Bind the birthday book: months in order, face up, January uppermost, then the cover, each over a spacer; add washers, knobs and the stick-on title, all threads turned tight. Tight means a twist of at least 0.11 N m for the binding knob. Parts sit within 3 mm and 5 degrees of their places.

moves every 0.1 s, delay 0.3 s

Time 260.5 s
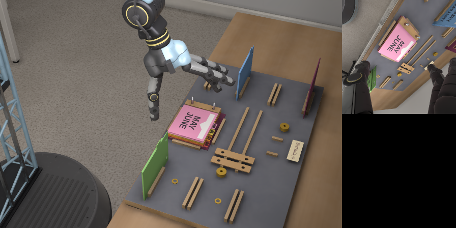C542 R503713503537592491590467528152t500409677i530625657m500590678r470624657e480533508

R484495477488486493500
R484496477487486493500
R484498477486487494500
R484499477485488494500
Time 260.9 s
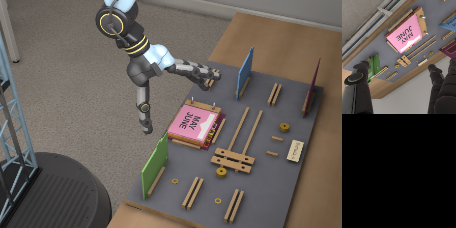C542 R497710494549586487577464552152t500408676i530625657m500591678r470624657e479535503

R484500478484490494500
R484501478483490494500
R484501477483490494500
R484501477483490494500
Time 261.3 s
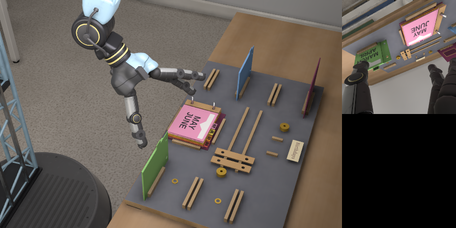C542 R491709485558580482565468569152t500407676i530625657m500591678r470624657e482542504

R484501477483491494500
R485502478483491494500
R487504480485492494500
R490507482487493495500
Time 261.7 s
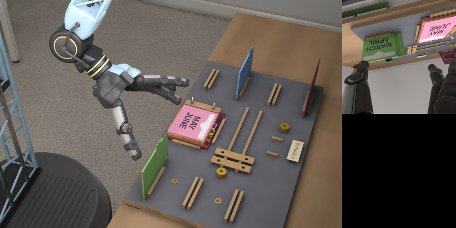C542 R484709475568568474549483585152t500407676i530625657m500591678r470624657e487556506

R496511486491495496500e500533492
R501514491495497498500
R502510495
hold
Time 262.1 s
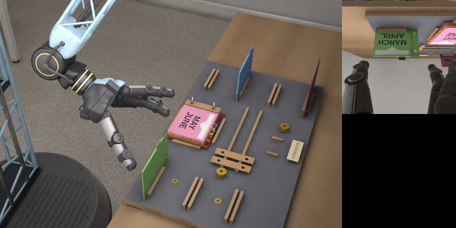C542 R480710467576558470538497592152t500407676i530625657m500591678r470624657e489572505

hold
hold
hold
R501507500499500499500
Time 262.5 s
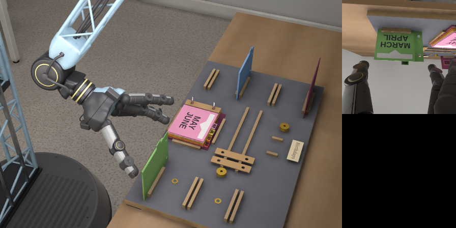C542 R481713465577556470537499593152t500407676i530625657m500591678r470624657e489578503

R503515499
R504522499
R505525498
R505527498
R505526498
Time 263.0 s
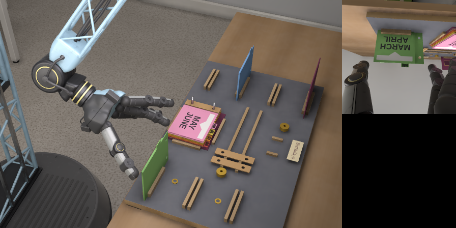C542 R481715465578555469537500593152t500407676i530625657m500591678r470624657e489582503

R504522498
R502516499
R501508500
R500503500
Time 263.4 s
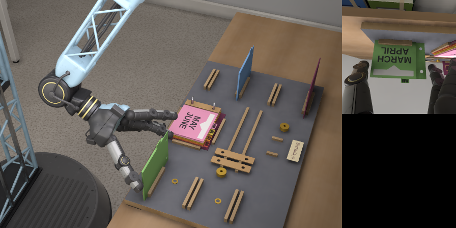C542 R483727464578555469537500593152t500407676i530625657m500591678r470624657e489591502

hold
hold
hold
Rt500504500m500496500
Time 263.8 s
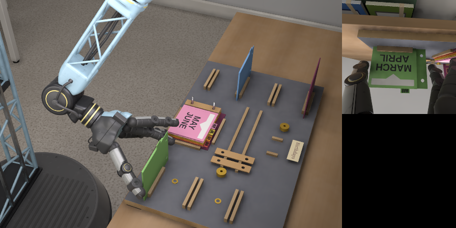C542 R484731464578555469537500593152t500407676i530625657m500591678r470624657e488594502

Rt500505500m500495500
Rt500505500
Rt500504500m500496500
Rt500504500m500496500
Rt500501500m500501500
Rt500502501i500498502m500496502r500498502
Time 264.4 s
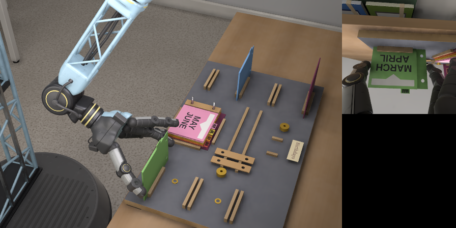C542 R484731464578555469537500593150t500412676i530625657m500586678r470624657e488594502

Ri500493506m500493502r500493506
R500495500t500503501i500493506m500492502r500493506
R500486500t500504501i500492506m500494501r500492506
R500478501i500492506r500492506
